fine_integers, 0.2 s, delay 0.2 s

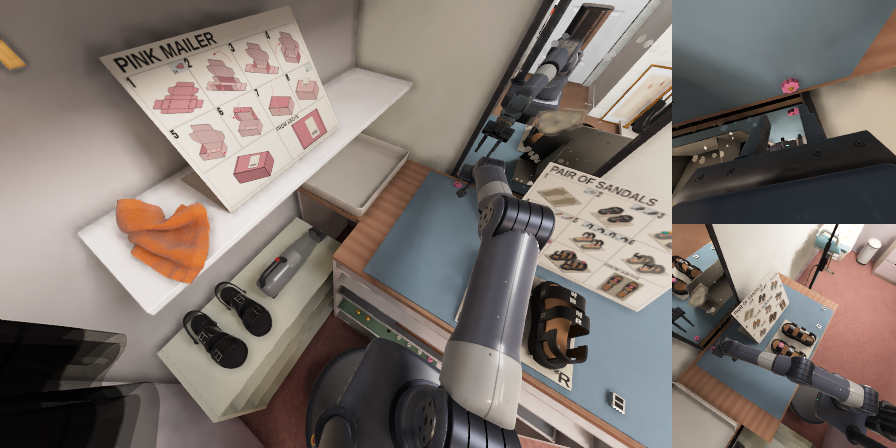R 865 149 88, 67 10 -73, -11 99 4, 43. Base. Camera 2 196 707, 48 34 -81, 58 -82 0
86452,14912,8764,-1091,23913,1013,4275,0,0,0

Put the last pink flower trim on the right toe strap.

90283,17411,5443,-1753,22826,832,4275,0,10,0
